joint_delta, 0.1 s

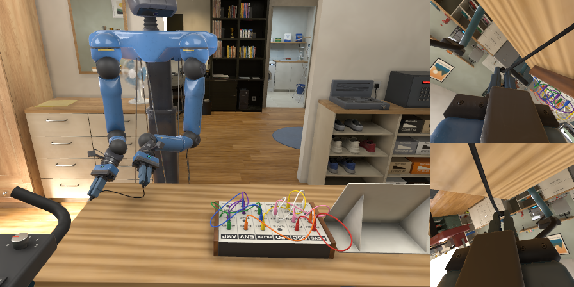R joints -20 -3 110 -35 -61 -124, 572 -150 905, 81 -23 -54, 40 89 23, 10. L joints -33 1 110 -45 -59 -100, 580 55 965, 92 14 -38, -33 78 -52, 10. Torso joints 667. Base. Camera 1520 322 1469, -94 0 -35, 0 100 1

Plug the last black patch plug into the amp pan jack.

R487563540549379627490 L521522566536379603490 B500500500
